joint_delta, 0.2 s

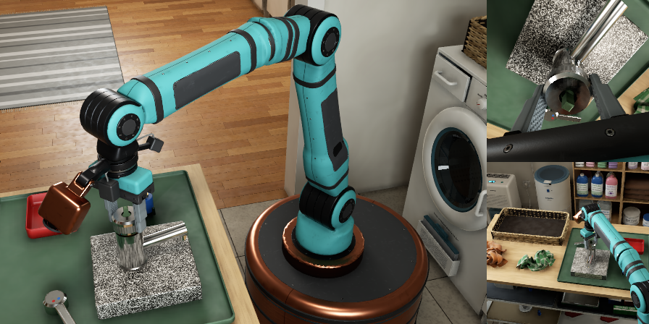R joints -14 11 82 0 87 -14, 748 173 1004, 0 0 -100, -47 88 0, 54. Camera 1025 987 1712, -46 -69 -57, -83 55 1

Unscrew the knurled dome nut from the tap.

R500500497500505130490
